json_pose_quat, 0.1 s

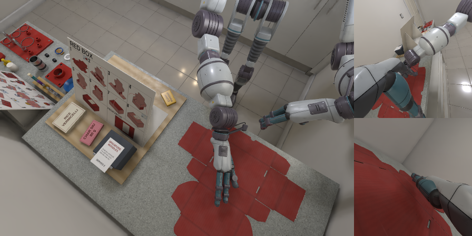R 893 90 829, 43 6 -90, 85 30 43, 35, tips 72 128 92, 37 177 121, 7 190 126. L 652 222 1016, 0 -2 -100, -43 90 -2, 119, tips 21 14 152, 30 -130 154, 6 -130 154. Base. Camera 1010 -28 1620, -33 -17 -93, -41 91 -2
{"right": {"position": [0.893, 0.090, 0.829], "rotation": [0.162, 0.569, 0.791, 0.154], "gripper": 0.035, "thumb": [0.072, 0.128, 0.092], "index": [0.037, 0.177, 0.121], "middle": [0.007, 0.190, 0.126]}, "left": {"position": [0.652, 0.222, 1.016], "rotation": [0.000, 0.220, -0.976, 0.009], "gripper": 0.119, "thumb": [0.021, 0.014, 0.152], "index": [0.030, -0.130, 0.154], "middle": [0.006, -0.130, 0.154]}, "base": [0.000, 0.000, 0.000]}

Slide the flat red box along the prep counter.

{"right": {"position": [0.893, 0.090, 0.823], "index": [0.037, 0.179, 0.118], "middle": [0.006, 0.189, 0.126]}, "left": {"thumb": [0.021, 0.013, 0.152]}}
